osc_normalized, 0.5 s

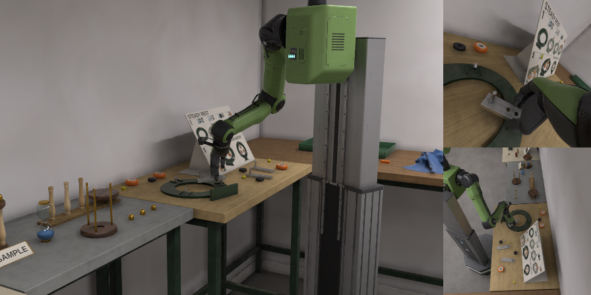R 163 -412 47, 0 0 -100, -48 -88 0, 24, tips 15 26 124, 24 65 125, 7 66 125, -10 42 56. Base. Camera 1274 1260 537, -55 -81 -18, -83 56 1

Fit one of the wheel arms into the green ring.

[0.002, 0.002, 0.044, -0.002, 0.001, 0.045, 0.80, 0.000, 0.000, 0.000, 0.000, 0.000, 0.000, 0.000, 0.000, 0.000, 0.000, 0.000, 0.000, 0.000, 0.000, 0.000]
